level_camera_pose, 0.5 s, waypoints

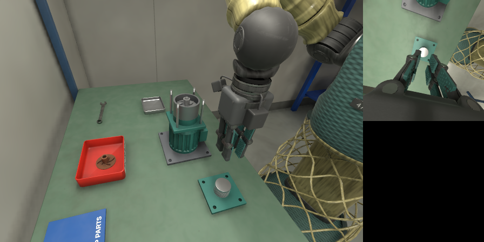R 128 291 286, 0 100 1, 96 0 29, 22. Camera 1234, 3 61 79, 100 -5 0
R532573321500600501596500529022

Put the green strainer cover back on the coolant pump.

R534591319500600500596500529022
